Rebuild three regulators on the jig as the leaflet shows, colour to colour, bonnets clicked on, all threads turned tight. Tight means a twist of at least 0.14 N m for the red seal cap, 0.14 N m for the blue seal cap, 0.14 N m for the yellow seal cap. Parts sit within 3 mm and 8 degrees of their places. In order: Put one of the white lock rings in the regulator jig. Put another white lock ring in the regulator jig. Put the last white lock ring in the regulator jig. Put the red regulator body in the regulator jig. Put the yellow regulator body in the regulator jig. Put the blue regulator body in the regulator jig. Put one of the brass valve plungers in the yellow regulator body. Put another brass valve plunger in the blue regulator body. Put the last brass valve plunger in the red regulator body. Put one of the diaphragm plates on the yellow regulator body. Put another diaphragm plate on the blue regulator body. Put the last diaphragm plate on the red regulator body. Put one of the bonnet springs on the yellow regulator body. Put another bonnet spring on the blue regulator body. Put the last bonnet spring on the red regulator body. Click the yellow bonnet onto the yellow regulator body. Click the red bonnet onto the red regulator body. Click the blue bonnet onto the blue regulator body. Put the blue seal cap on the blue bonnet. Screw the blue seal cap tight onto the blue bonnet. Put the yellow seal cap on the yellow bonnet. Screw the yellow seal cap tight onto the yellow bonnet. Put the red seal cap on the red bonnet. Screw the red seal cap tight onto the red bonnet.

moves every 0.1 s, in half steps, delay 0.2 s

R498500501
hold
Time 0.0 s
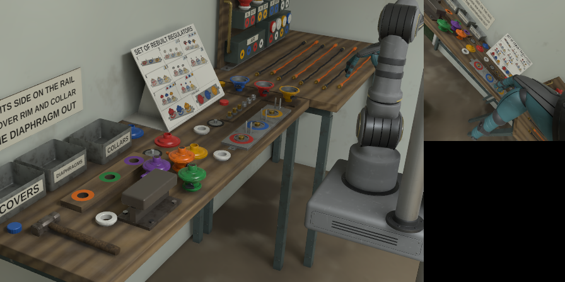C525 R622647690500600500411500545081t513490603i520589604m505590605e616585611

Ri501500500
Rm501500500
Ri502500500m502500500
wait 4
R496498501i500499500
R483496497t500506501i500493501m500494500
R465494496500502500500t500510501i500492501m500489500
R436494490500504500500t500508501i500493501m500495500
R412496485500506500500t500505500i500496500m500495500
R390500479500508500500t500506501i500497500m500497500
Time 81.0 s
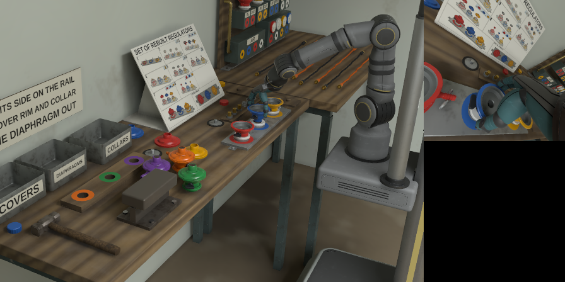C525 R548696732500600499446501584065t513501604i520581605m505577606e634614702

R501512502
R500508503
hold
hold
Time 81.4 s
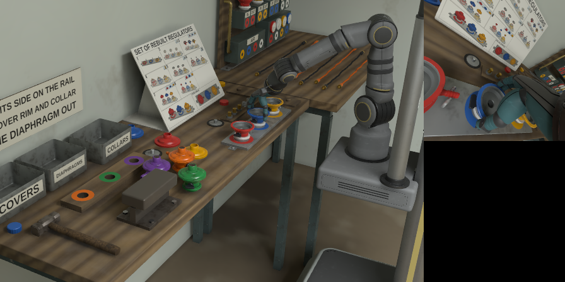C525 R548699732500600498446502584065t513501604i520581605m505577606e633614704

hold
Rt501511500i499493501m500498500
R500498500t500501500i500499500m500499500
Rt500499500i500501500m500501500
R500494500t500499500i500501500m500502500
R500484500503500500500t500499500i500502500m500503500
R500470500t500498500i500502500m500503500
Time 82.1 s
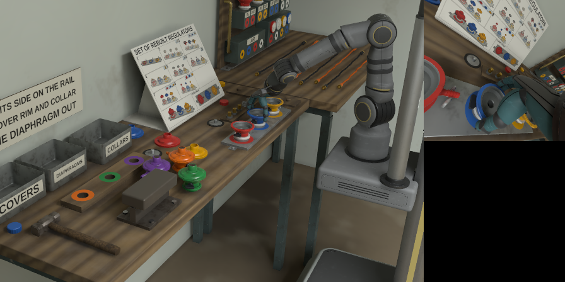C525 R548699732500600498446502584069t512499604i521583604m505578606e633614704

R500456500t500493500i500506500m500508500
R500450503t500490498m500511499
R501464502
R500482503t500497499i499500500m500504499
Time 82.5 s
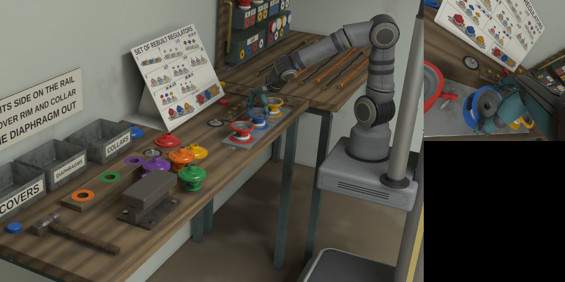C525 R548693732500600499446500584080t512493604i521588604m505585606e636614700

Rt500501500m500499500
hold
hold
hold
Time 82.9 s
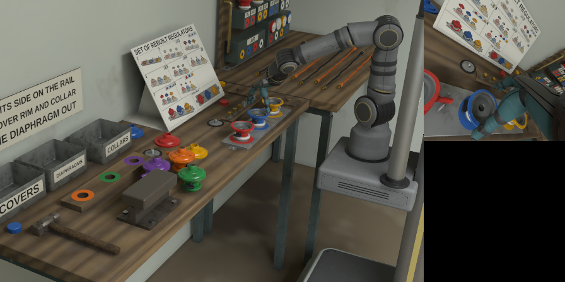C525 R548690732500600499446501584081t512489603i520589604m505590605e637614700

hold
R500500503502500499500
hold
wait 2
R492496513500496500500t500504502i500494501m500497500
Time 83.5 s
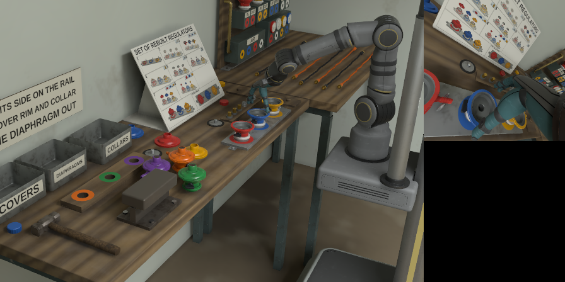C525 R548690732500600500447500584081t512489603i520589604m505590605e636614700

R484494526500490500500t500510502i500489501m500491500
R470494547500478500500t500513501i500486500m500487500
R462496560500470500500i500488500m500488500
R455500567500462500500t500508499i500488500m500488500
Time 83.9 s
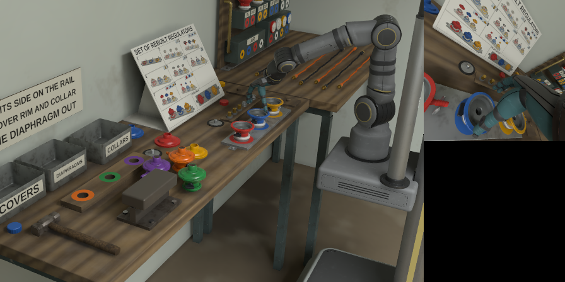C525 R546689735501600500442500581070t512497605i520578605m505581605e635614702

R454502570498460501500t500506499i500487500m500488500
R454506570498458501500t500510500i500488500m500488500
R453508571501458502500t500511500i500495500m500489500
R455514567501462502500t500510500i500497500m500495500
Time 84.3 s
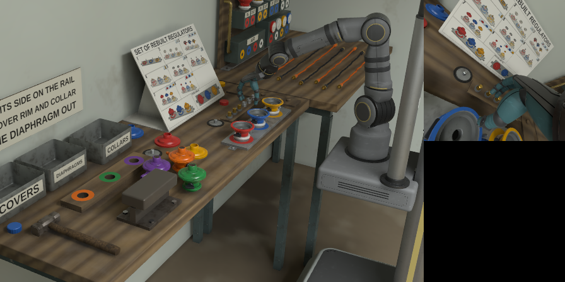C525 R537690749501600499422501563041t512510605i520562605m505565605e630615712

R460520561501468502500t500499500m500499500
R472524543500478500500t501503499i500496499m500497499
R484524526t500502500i500499500m500498500
R493516510500496500500t500504499i500499500m500499500
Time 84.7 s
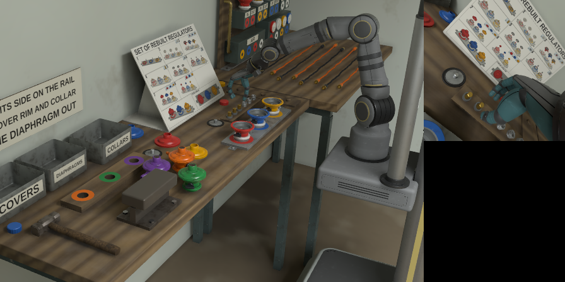C525 R531693758500600500413500548034t513514605i520560605m505561605e624618724

Rt500509498i500496499m500497499
Rt500501500i500501500m501500500
Rt500506500i500498500m500497500
Rt500498501i500503501m500501501
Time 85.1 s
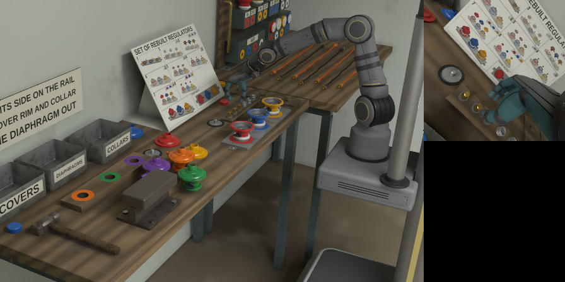C525 R530695759500600500412500547024t513522604i520558605m506558605e623619726

hold
hold
Rm500501500
R500498500
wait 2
R499520498
R498538497
R498548497
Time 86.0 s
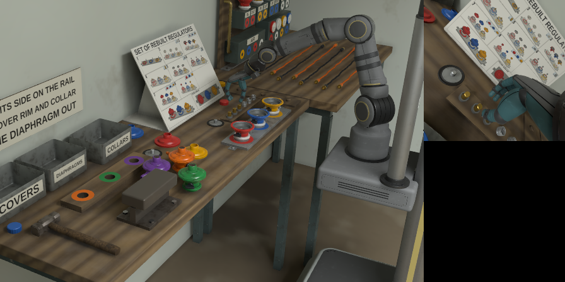C525 R530695759500600500412500547027t513519604i520560605m505559605e623619726

R499542498
R498526501
R500514500
hold
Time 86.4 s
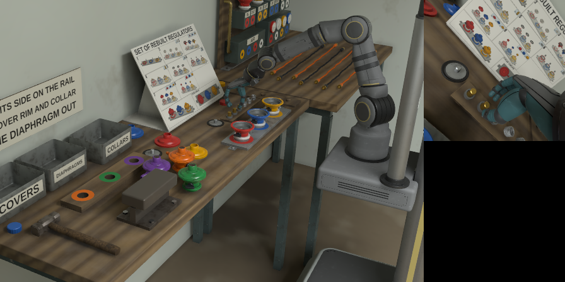C525 R529702758500600500412500547027t513519604i520560605m505560605e620620728

hold
hold
Rt500503500i500497500m500497500
Rt500505500i500495500m500495500
Ri500495500m500495500
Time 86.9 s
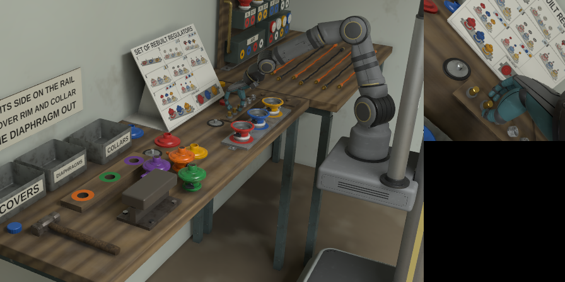C525 R529703758500600500412500547027t513520604i520559605m505559605e620620728

Rt500504500i500495500m500495500
Rt500504500i500495500m500495500
Ri500495500m500495500
Rt500504500i500494500m500495500
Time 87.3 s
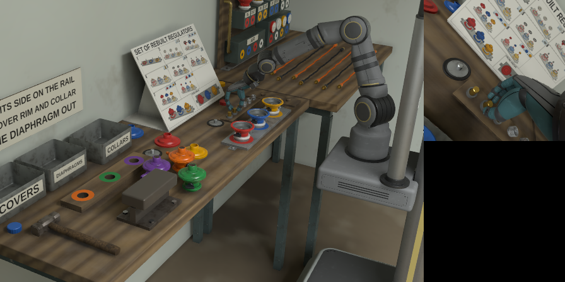C525 R529703758500600500412500547013t513526604i520552606m505552605e620620728

Rt500504500i500494500m500495500
Rt500504500i500494500m500495500
Rt500502499i500498499m500499499
Rt501509497i499496498m500497498
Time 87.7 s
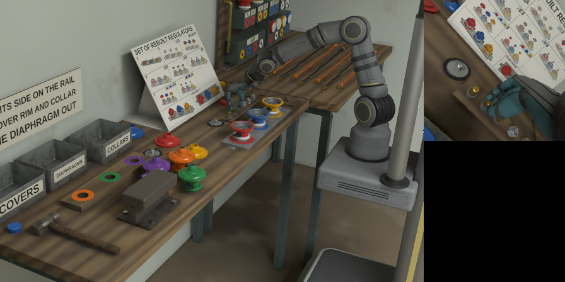C525 R529703758500600500412500547008t513527605i520547606m505548606e620620728

Rt501515494i498494497m499494496
R500498503t502517494i498493497m499493496
R501486502i498492497m499492496
R501468502e517494500
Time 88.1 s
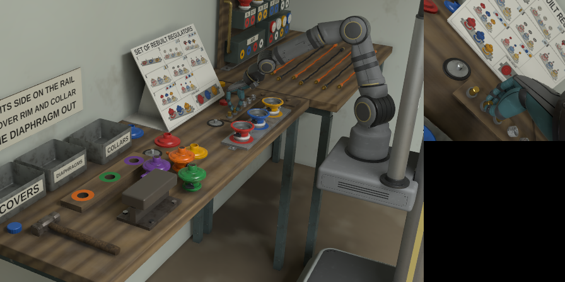C525 R529703759500600500412500547005t513530604i520547605m505548605e620620728

R511444502501498502500
R522428504500496500500t501514495
R549418507500492500500
R575420508500488500500
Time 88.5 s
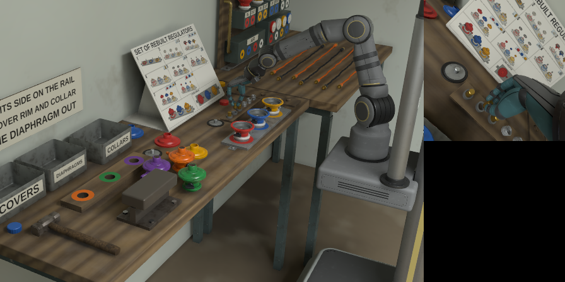C525 R531695759500600500411500546005t513530604i520547605m504548605e624618726

R599430510499486498500
R610446509499484498500
R613468510499484498500
R607490509498484501500
